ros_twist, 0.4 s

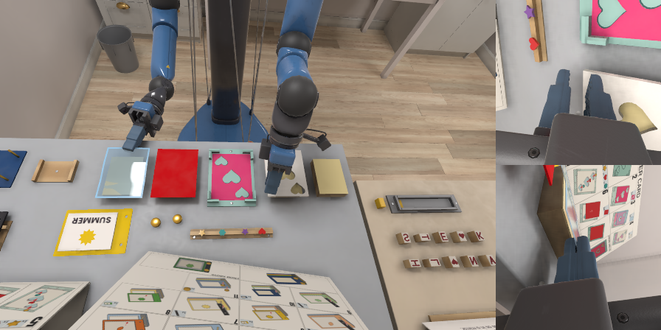R 510 -266 891, 97 -25 0, 0 0 100, 0. L 637 97 932, 42 -9 -90, -88 19 -43, 19. Base. Camera 869 -24 1459, -47 11 -87, 4 99 10

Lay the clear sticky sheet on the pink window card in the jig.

right_twist: {linear: {x: 0.000, y: 0.089, z: 0.095}, angular: {x: 0.00, y: 0.00, z: 0.00}}
right_gripper: {position: 0.000}
left_twist: {linear: {x: 0.000, y: 0.000, z: 0.000}, angular: {x: 0.00, y: 0.00, z: 0.00}}
left_gripper: {position: 0.019}
cmd_vel: {linear: {x: 0.000, y: 0.000}, angular: {z: 0.000}}
